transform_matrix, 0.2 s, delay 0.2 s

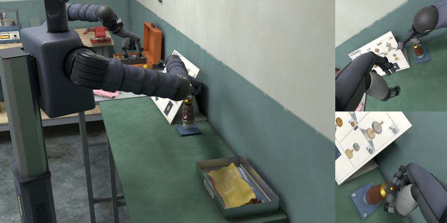R 632 74 163, 1 1 -100, 98 21 1, 13, tips 16 28 107, 18 68 108, 6 44 75, -10 40 67, -21 39 60. L 422 198 363, 0 -5 -100, -100 0 0, 33, tips 16 -22 125, 24 -71 126, 6 -71 126, -10 -40 66, -22 -39 59. Base. Camera -378 -1454 843, 47 80 -37, 86 -51 -2
right matrix: -0.211 0.978 0.009 0.632 0.978 0.211 0.006 0.074 0.004 0.010 -1.000 0.163; gripper: 0.013; thumb: 0.016 0.028 0.107; index: 0.018 0.068 0.108; middle: 0.006 0.044 0.075; ring: -0.010 0.040 0.067; little: -0.021 0.039 0.060
left matrix: 0.004 -1.000 -0.004 0.422 -0.999 -0.004 -0.048 0.198 0.048 0.004 -0.999 0.363; gripper: 0.033; thumb: 0.016 -0.022 0.125; index: 0.024 -0.071 0.126; middle: 0.006 -0.071 0.126; ring: -0.010 -0.040 0.066; little: -0.022 -0.039 0.059
base: 0.000 0.000 0.000

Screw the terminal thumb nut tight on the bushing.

right matrix: -0.210 0.978 0.008 0.633 0.978 0.210 0.006 0.075 0.004 0.009 -1.000 0.163; gripper: 0.021; thumb: 0.010 0.023 0.106; index: 0.024 0.072 0.108; middle: 0.006 0.044 0.074; ring: -0.010 0.041 0.066
left matrix: 0.004 -1.000 -0.005 0.422 -0.999 -0.004 -0.048 0.198 0.048 0.005 -0.999 0.363; gripper: 0.034; thumb: 0.015 -0.022 0.125; little: -0.021 -0.039 0.059
